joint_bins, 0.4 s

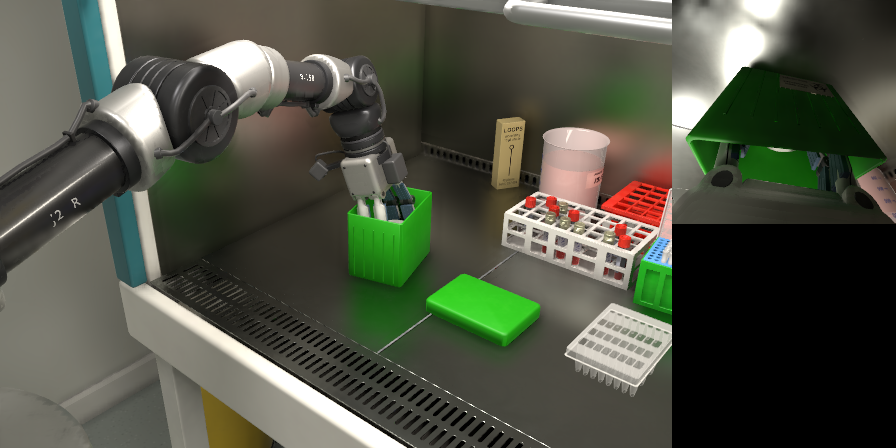R joints -55 70 37 -17 68 -89, 482 533 38, 28 -6 -96, 49 87 9, 68. Torso joints 21. Camera 374 -407 562, 1 89 -46, 100 -3 -3

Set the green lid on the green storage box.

128 120 119 130 144 123 146 128
